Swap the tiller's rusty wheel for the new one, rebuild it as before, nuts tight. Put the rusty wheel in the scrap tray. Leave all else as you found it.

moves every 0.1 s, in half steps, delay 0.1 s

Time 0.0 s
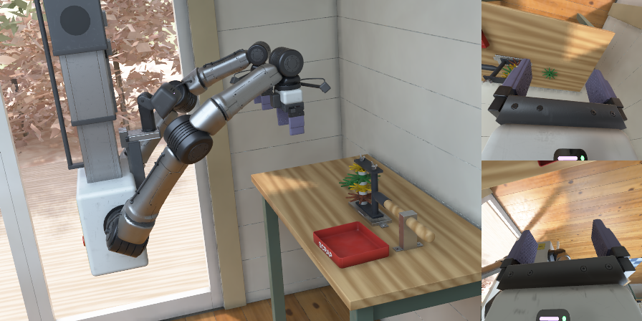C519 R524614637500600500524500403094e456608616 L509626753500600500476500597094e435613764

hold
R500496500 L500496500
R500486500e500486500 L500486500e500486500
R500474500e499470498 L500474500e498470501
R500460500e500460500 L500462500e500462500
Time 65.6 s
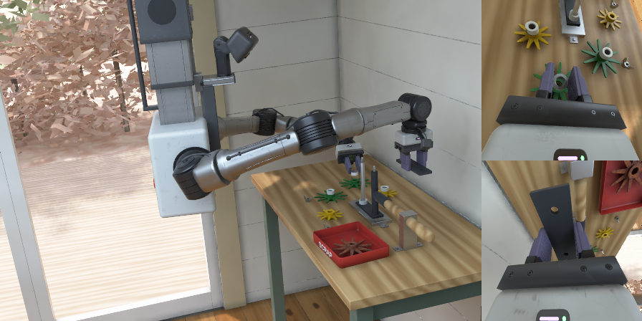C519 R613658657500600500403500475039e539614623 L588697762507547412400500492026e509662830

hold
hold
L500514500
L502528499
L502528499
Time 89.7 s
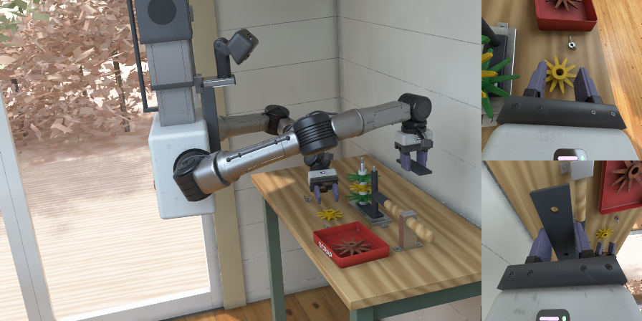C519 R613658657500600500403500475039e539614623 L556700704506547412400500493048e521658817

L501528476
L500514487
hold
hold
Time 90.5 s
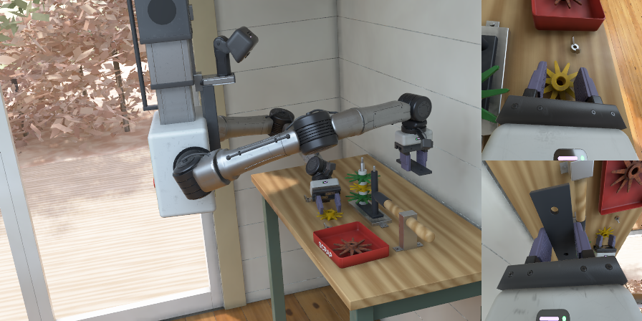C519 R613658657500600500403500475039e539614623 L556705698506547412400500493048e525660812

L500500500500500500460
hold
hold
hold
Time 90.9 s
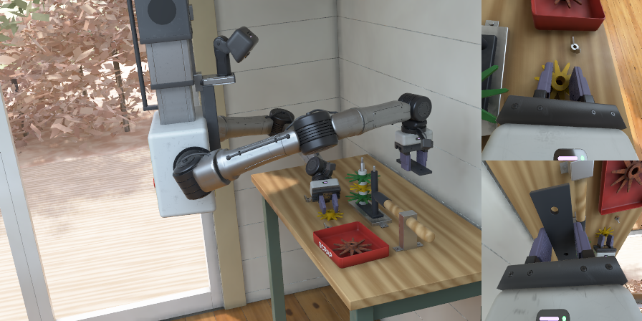C519 R613658657500600500403500475039e539614623 L556706698506547412400500493030e524661812

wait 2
L500486500
L500468500
L503446500
L502426499
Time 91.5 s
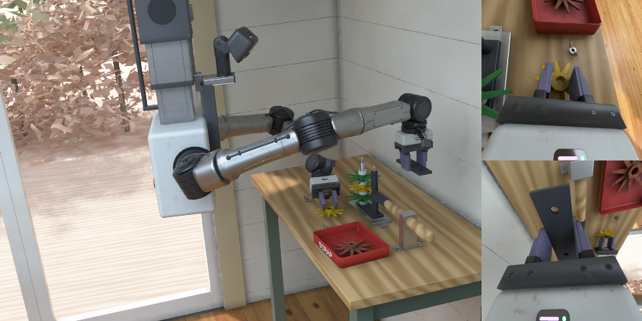C519 R613658657500600500403500475039e539614623 L556701698507547412400500493030e525658812

L503408500
L505400503
L519400508
L535406515e493464508
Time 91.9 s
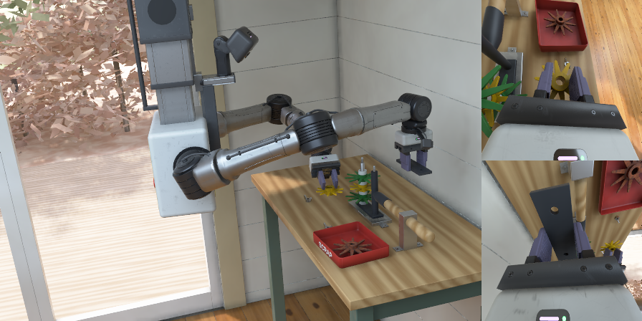C519 R613658657500600500403500475039e539614622 L557681699507547412400500493030e525646814

L552414523
L564422528
L572432532
L576440531
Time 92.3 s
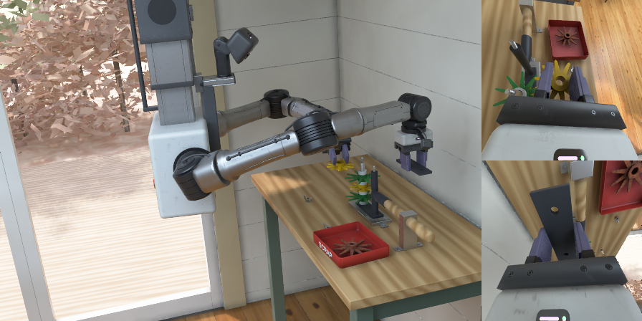C519 R613658657500600500403500475039e539614623 L569663704506547412400500493030e524641815

L576452531
L571466530
L546496519
L522518508
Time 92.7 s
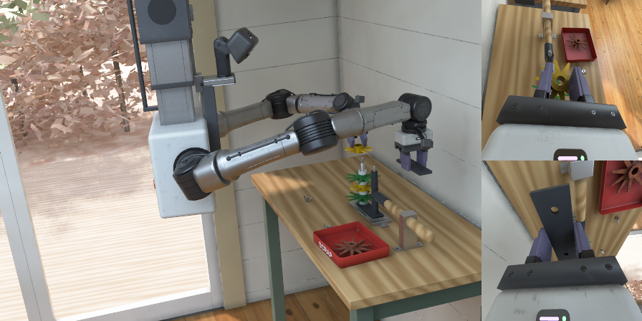C519 R613658657500600500403500475039e539614623 L585653711506547412400500493030e526641811

L507518502
L501508502e500494500
Le500492500
hold
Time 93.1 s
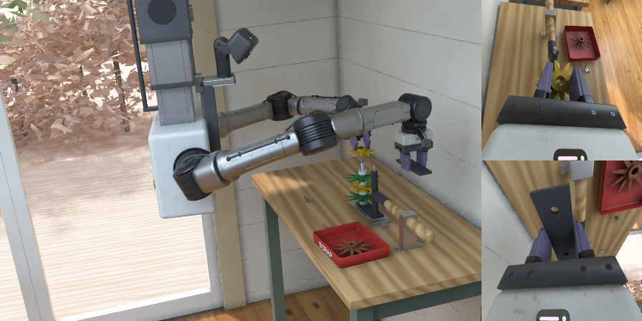C519 R613658657500600500403500475039e539615623 L586657711506547412400500493030e527642810

L500498500
hold
L500500500
L500508500
L500520500
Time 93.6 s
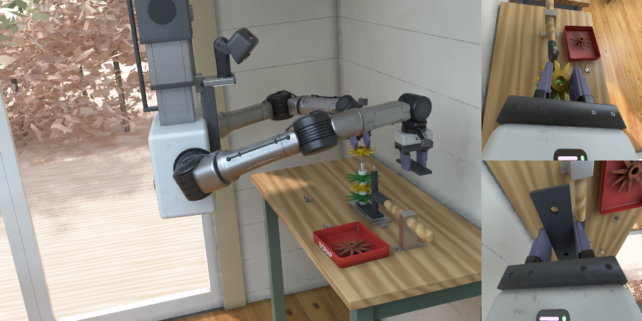C519 R613658657500600500403500475039e539615623 L586657711506547412400500493030e527642810

L500532500
L500538500
L500542500
L500544500
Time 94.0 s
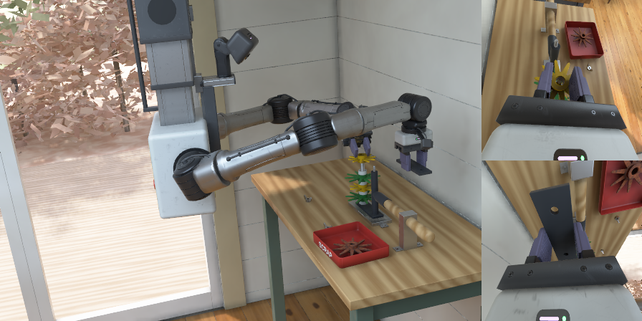C519 R613658657500600500403500475039e539615623 L586664711506547412400500493030e527646811

L500536500
L500522500500500500518
L500508500
L500502500
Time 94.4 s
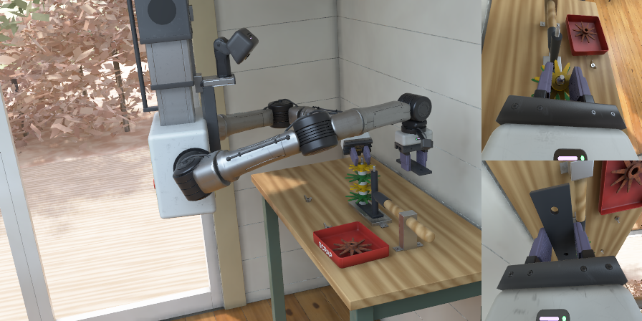C519 R613658657500600500403500475039e539615623 L586670711506547412400500493030e526650811

hold
hold
hold
hold
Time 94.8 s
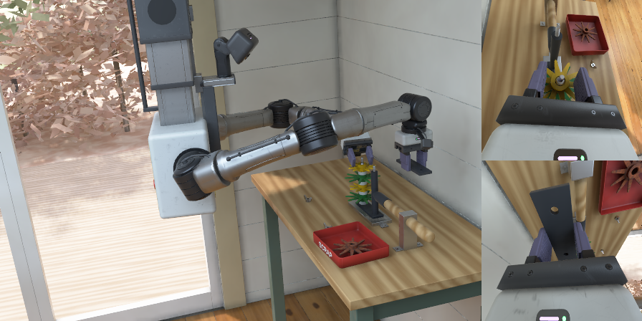C519 R613658657500600500403500475039e539615623 L586671711506547412400500493048e526651811

hold
L499486511502506499500
L493472523504514499492
L478470536513530500500
Re500500500 L463478543520546499500e502470496
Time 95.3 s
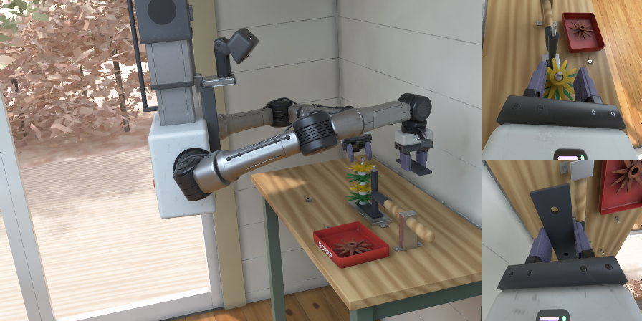C519 R613658657500600500403500475039e539615623 L585667715500550413400501501048e526649811

L450494540523556497500
L445510534525560493500
L446520528524562491500
L449524526524562488500
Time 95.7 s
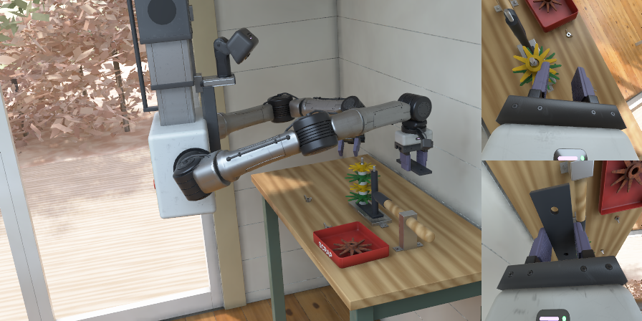C519 R613658657500600500403500475039e539615623 L574667723469564430409501541040e527645810

L452526523521562485500e511480478
L456528522520560484500e507484484
L458528521518560481500e509488482
R498500501 L462528520515560480500
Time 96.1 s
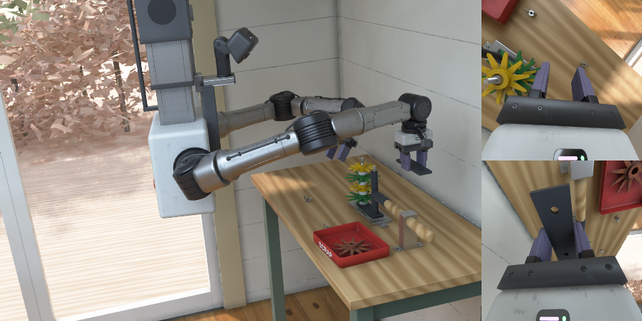C519 R613658657500600500403500475039e539614623 L564672728452578460437501577040e529642806

R491500518 L462528520514560479500
R481496536 L465526518511560476500
R468500562 L467530516508560475500
R457500581 L467530516504560476500
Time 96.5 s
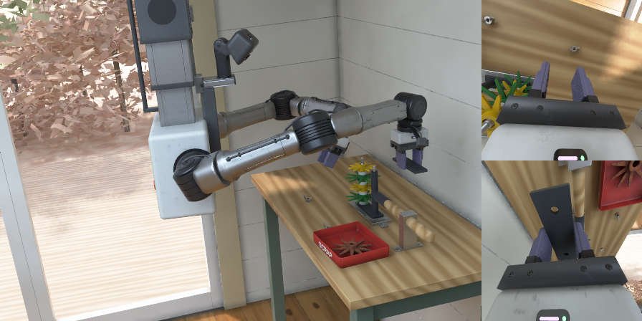C519 R610658663500600500403500475039e539614623 L556678733455589489478500597040e530640804

R451500591 L470530517501560476500e493496513
R449502596 L471532515498560476500
R447506597e499478537 L472534513495560475500
R447510594500502500500 L470538511491558476500
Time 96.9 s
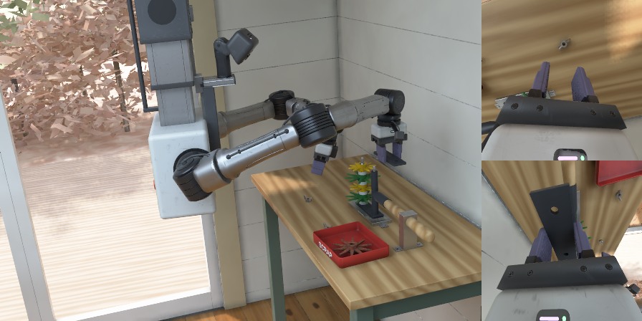C519 R599659683500600500403500475039e538610628 L549685736472596507524500597040e528640807

R452514587 L470542511490558478500
R459520577 L472546510488558479500
R472526551 L477550506485556481500
R487528526 L483552504485550484500
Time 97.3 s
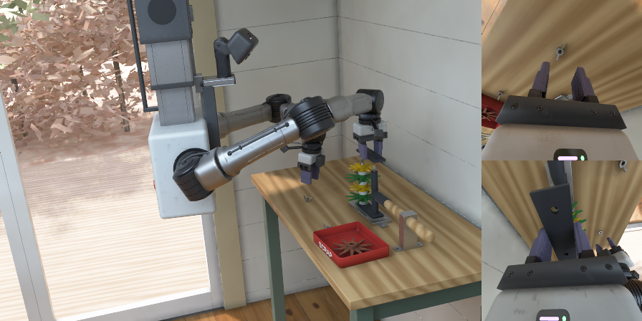C519 R590663701500600500403500476039e539608636 L543695738492599506564500577040e525645813

R496516508 L491546502488536489500
R500504500 L497536500495520494500
L500520500497508497500
hold
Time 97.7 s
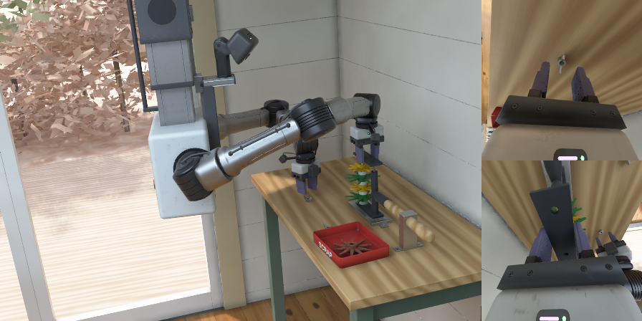C519 R589666703500600500403500476039e540609638 L541704738500600501580500560040e522652817

L500500500
hold
hold
hold
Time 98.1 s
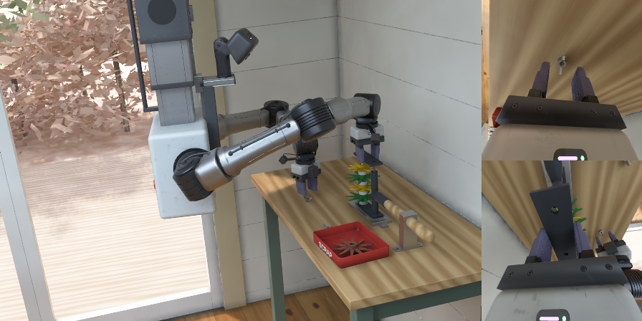C519 R589666703500600500403500476039e540609638 L541704738500600500580500560040e522652818

R501506502 L500520500
R500512503500498500500 L502540499501502502500e502514499
R498520501 L500540497
R500522500 L500526497
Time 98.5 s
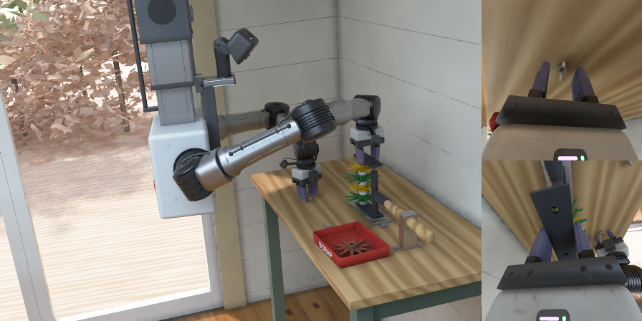C519 R589668703500600500403500475039e540610638 L541710738500600501580500559040e522654817

R500526500 L500514500
R500520500
hold
L500500500
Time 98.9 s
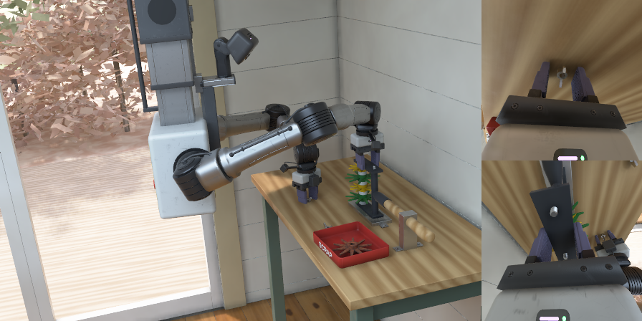C519 R589672703500600500403500475039e541612638 L541713738500600501580500559040e522656817

R500500500500500500517 L500500500500500500460
hold
hold
hold
hold
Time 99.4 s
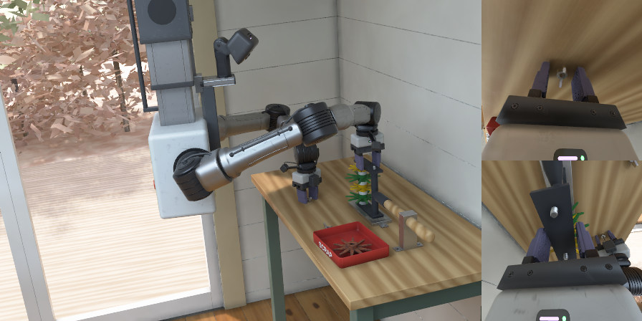C519 R589672703500600500403500475051e541612638 L541713738500600501580500559039e522656817

hold
hold
hold
hold
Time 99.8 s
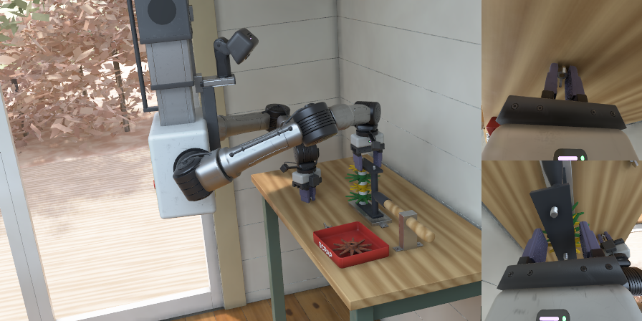C519 R589672703500600500403500475056e541612638 L541713738500600501580500559016e522656817

hold
R500480500
R496462498500500500484
R479462486500496500500e485470481
R457476473500492500500e480468457
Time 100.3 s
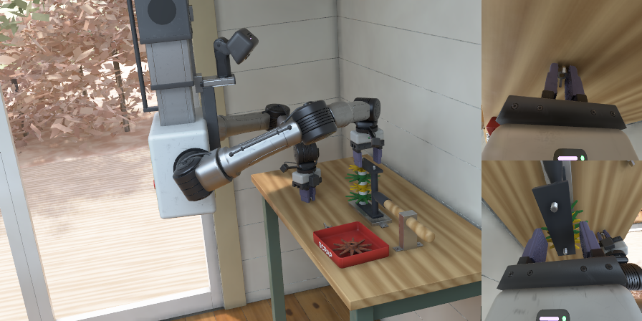C519 R588668703500600500403500475056e540611638 L541712738500600501580500559016e522656817

R435498458500488500500e477474434
R419518447500484500500 L500498500
R413532444500480503500 L500488500
R415540446500478503500 L500472500
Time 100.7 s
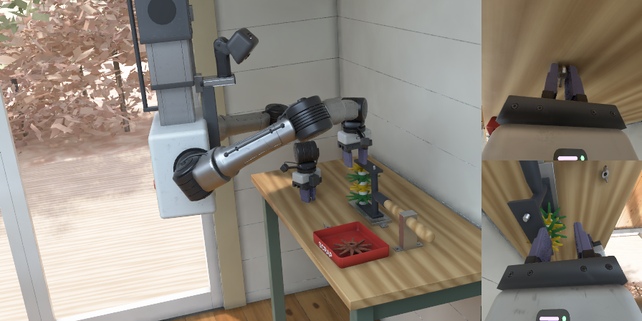C519 R575667694501600500406501467040e535605625 L541712738500600500580500559016e522656817

R421552450500478500500 L506450498
R428566453500478500500e486516447 L512432493500498500500
R441582463500478503500e497528461 L529422485500496500500
R457590473500480503500e508538478 L545420476500494500500
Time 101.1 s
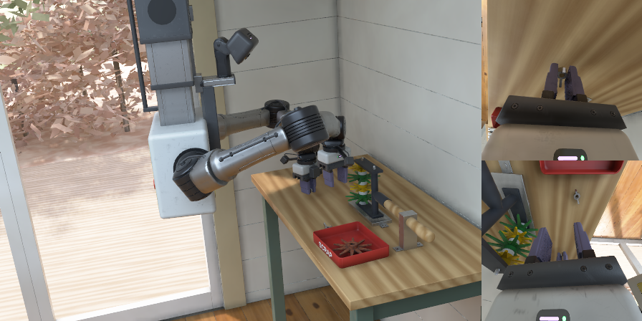C519 R558679683501600500413501451040e531607610 L543702738500600500580500560016e523650816

R473594483500484500500e516542495 L556422470500492500500
R487588490500490500500 L562428465500492500500
R495568497500494500500 L565432463500492500500
R499544498 L569434462499492498500
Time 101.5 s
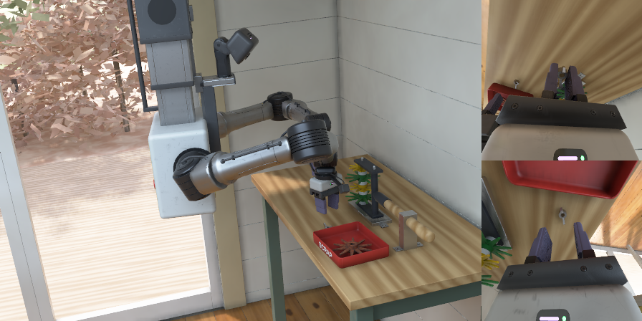C519 R551698679500600500419500441040e534616608 L554685731499600500577500564016e528641808

R500522500 L571438461499492498500
L573440459500492500500
L574444461500494500500e520464430
L574448461500494497500
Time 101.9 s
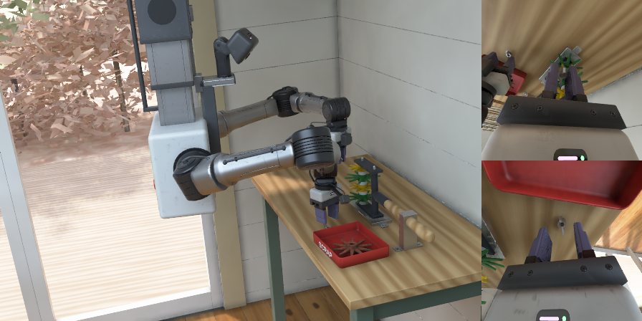C519 R551705679500600500420500440040e536620608 L570671723499600500573501569016e533634795

L568460463500494497500
L559476468
L538498480500498500500
L517516492
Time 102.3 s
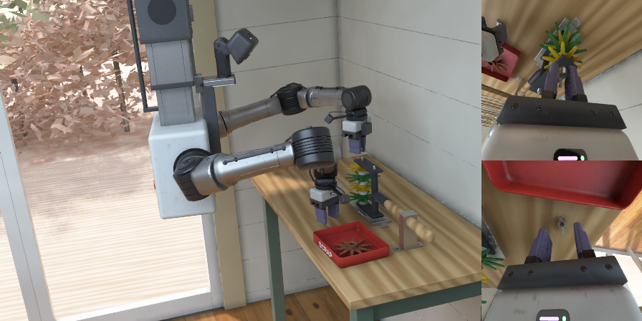C519 R551705679500600500420500440040e536620608 L584662715499600500570501571016e536629779

L504518499
hold
hold
hold
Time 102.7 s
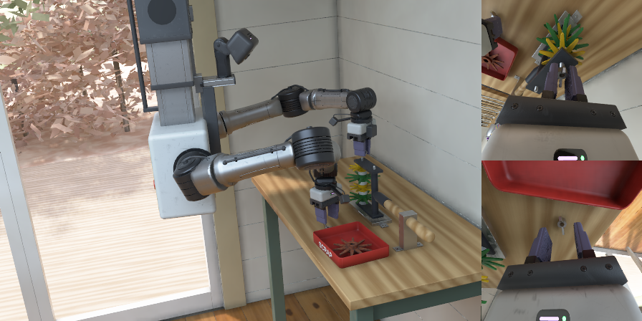C519 R551705679500600500420500440040e536620608 L586664713499600500570501572016e537631777

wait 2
L502506499500498497500
L502512499
L500516500
L500516500
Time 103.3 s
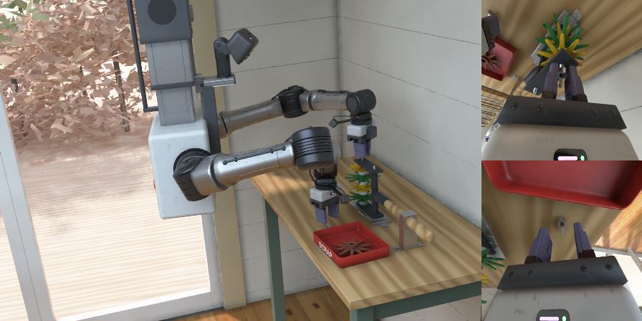C519 R551705679500600500420500440040e536620608 L586666713500600500569500572016e537631778

hold
hold
L500504500500536500500
L500504500500568500500e502500499
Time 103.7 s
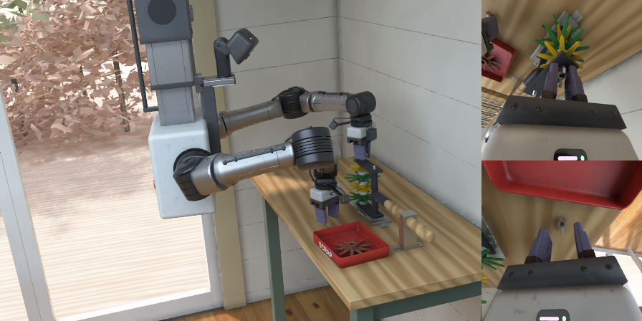C519 R551705679500600500420500440040e536620608 L586668713500600500571500570016e537632778

L503502500500574500500
L503504500500564500524
L503504500500540500500
hold
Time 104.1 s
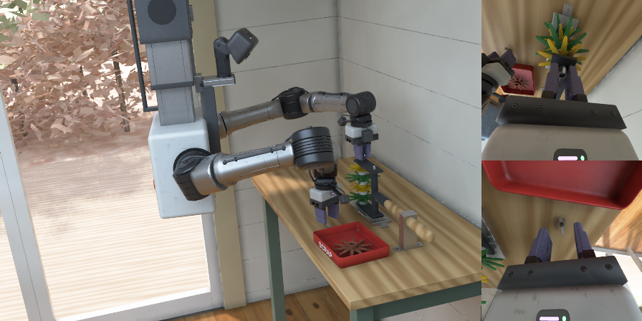C519 R551705679500600500420500440040e536620608 L586668713500600500596500527016e537633778

hold
L500498500
hold
hold
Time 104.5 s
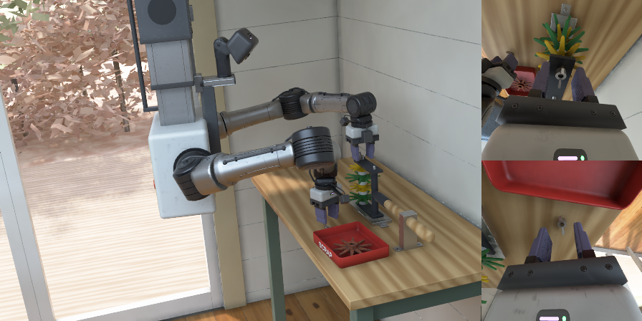C519 R551705679500600500420500440040e536620608 L587668713500600500597500525040e537633778

L499498508
L498498520
L500498531500498500500
L502500537500496500500
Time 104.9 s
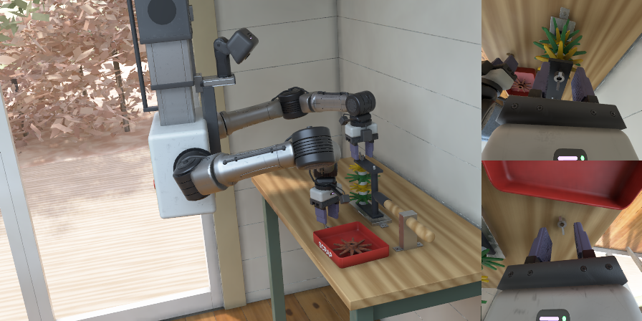C519 R551705679500600500420500440040e536620608 L586668716500600500597500525040e537633780

L513500536500494500500
L525500528500492500500
L534500514500492500500
L537500501500492500500
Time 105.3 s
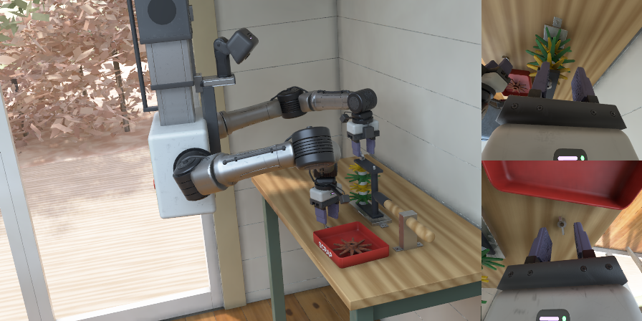C519 R551705679500600500420500440040e536620608 L590668723500600500596500529040e536634784

L534500478500494500500
L526500456502494499500e506494444
L520502445502494499500e505492437
L514500445499492498500e507494438
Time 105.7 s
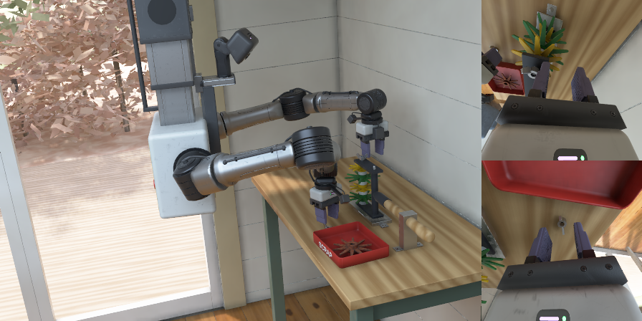C519 R551705679500600500420500440040e536620608 L597668717500600500594500534040e538633775

L498500456499492498500
L480500469500494500500
L466500484500494500500
L461500496500494500500
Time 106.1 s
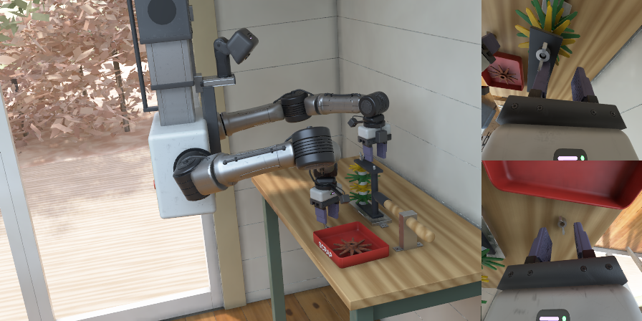C519 R551705679500600500420500440040e536620608 L595668709500600500592500539039e538633766

L462500520500492500500
L468500544498492501500
L473500555498494501500
L477502557501494502500
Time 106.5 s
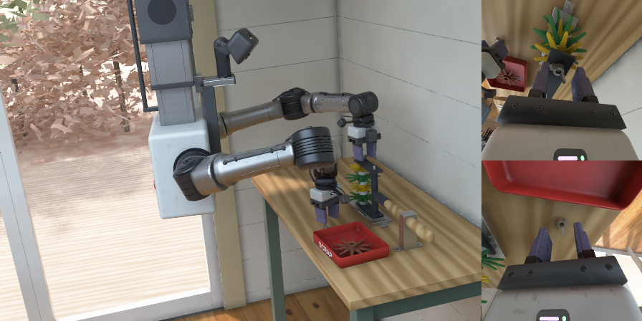C519 R551704679500600500420500440040e536620608 L588668714500600500590500544040e538633776

L497502547501492502500e488496543
L518500535500492500500
L532500523500494500500
L537500511500494500500
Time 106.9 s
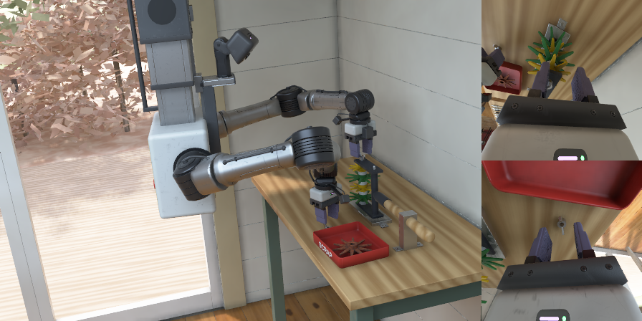C519 R551705679500600500420500440040e536620608 L588668723500600500587500549040e536633786

L539500484500494500500
L535500461502494499500
L531500449502492499500
L527500450500492500500
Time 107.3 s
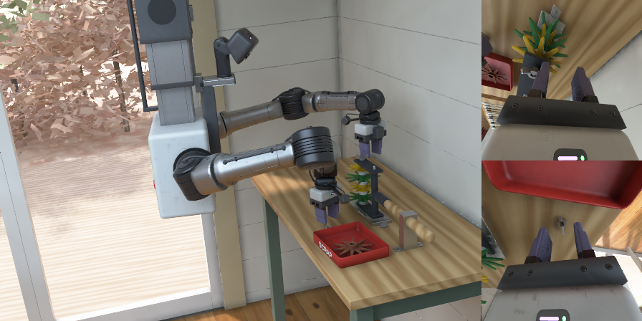C519 R551705679500600500420500440040e536620608 L596668719500600500585500553040e537633777

L507500458500494500500
L485500466499494498500
L470500478499494498500
L461500490500492500500e497494525
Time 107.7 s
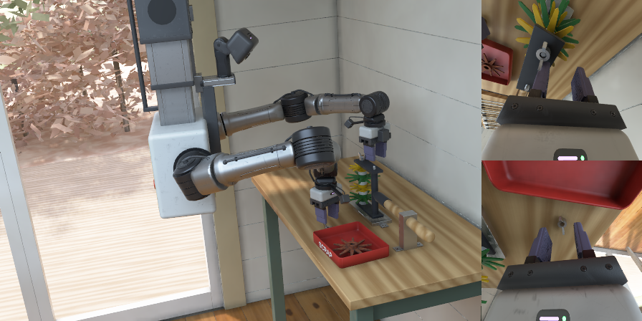C519 R551705679500600500420500440040e536620608 L596668711500600500582500557039e539633768

L459502513500492500500e495494545
L459500536500494500500e490498564
L462500549500494500500e490500567
L466500550501494502500e486502565
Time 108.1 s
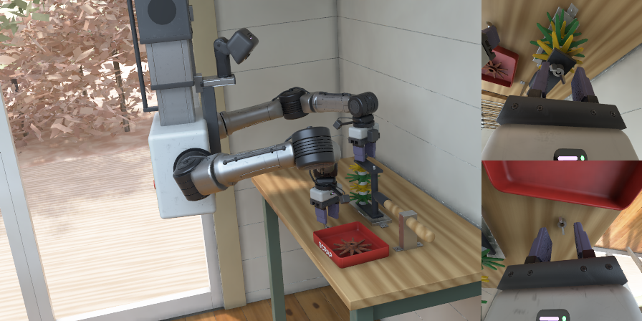C519 R551705679500600500420500440040e536620608 L587668715501600500579499561040e537632777

L487500544500494503500e490502544
L510500538498492501500
L527500530500492500500
L535500518500494500500
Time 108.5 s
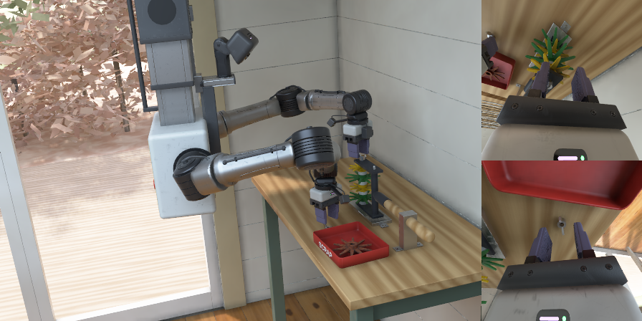C519 R551705679500600500420500440040e536620608 L586668723500600500576500565040e535633787

L541500493500494500500
L542500469502492499500
L540500457502492499500
L536500455500494500500
